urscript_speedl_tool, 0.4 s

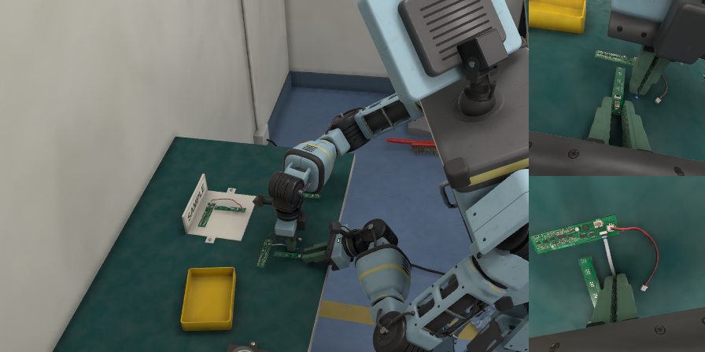R -34 1276 1172, 1 100 1, 25 -1 97, 4. L 9 1274 1130, -84 50 23, 26 0 97, 15. Base. Camera 1289, -6 66 75, 100 8 0

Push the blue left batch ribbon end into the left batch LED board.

speedl(in_tool([0.000, 0.000, 0.000, 0.00, 0.00, 0.00]), a=5) # right
rq_move(255) # right
speedl(in_tool([0.001, 0.000, 0.002, 0.00, 0.00, 0.00]), a=5) # left
rq_move(255) # left
set_base([0.000, 0.000, 0.000])
